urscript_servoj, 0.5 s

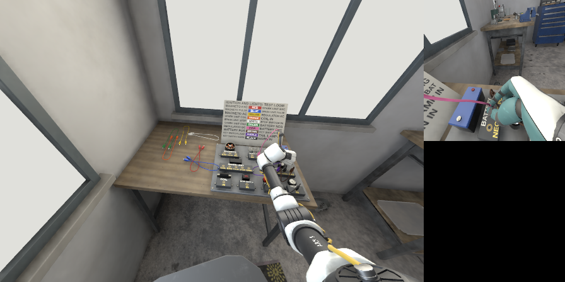R joints 28 24 60 -28 -67 132, 552 -575 69, 62 -29 -73, -46 -89 -4, 0, tips 17 37 124, 17 53 125, 6 44 67, -10 41 60, -21 40 54. Torso joints 372. Base. Camera 90 -8 666, 74 -20 -64, -25 -97 2
servoj([0.4927, 0.4232, 1.0420, -0.4824, -1.1717, 2.3072])
rq_move(255)
set_thumb([0.017, 0.037, 0.124])
set_index([0.017, 0.053, 0.125])
set_middle([0.006, 0.044, 0.067])
set_ring([-0.010, 0.041, 0.060])
set_little([-0.021, 0.040, 0.054])
set_torso([0.372])
set_base([0.000, 0.000, 0.0000])

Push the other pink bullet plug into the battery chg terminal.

servoj([0.4924, 0.4230, 1.0434, -0.4855, -1.1731, 2.3078])
set_thumb([0.017, 0.049, 0.120])
set_index([0.019, 0.042, 0.120])
set_middle([0.006, 0.045, 0.063])
set_ring([-0.010, 0.043, 0.057])
set_little([-0.022, 0.042, 0.052])
set_base([0.000, 0.000, 0.0004])
